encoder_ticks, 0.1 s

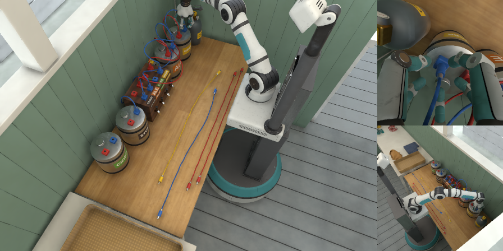R joints 33 47 62 0 66 -93, 653 -382 244, 8 -5 -100, 50 87 0, 57, tips 0 -37 146, 35 -11 147, 21 29 147, -22 30 146, -35 -12 147. Torso joints 667. Base. Camera 66 958 1395, 20 -47 -86, -92 -38 0
2422,2580,2750,2050,2798,988,57,0,-37,146,35,-11,147,21,29,147,-22,30,146,-35,-12,147,667,0,0,2048

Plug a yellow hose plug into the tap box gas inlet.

2422,2575,2744,2050,2810,988,57,0,-37,146,35,-12,147,21,29,147,-22,30,146,-35,-12,147,667,0,0,2048
